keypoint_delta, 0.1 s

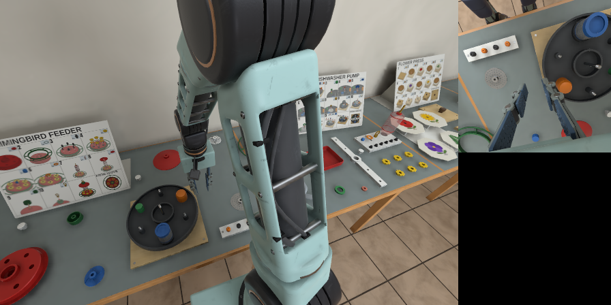R -95 567 397, 0 100 0, -94 0 -33, 34. Base. Camera 727, 0 71 70, 100 0 0

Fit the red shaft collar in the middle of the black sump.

R551502508502499500502499501 B500500500
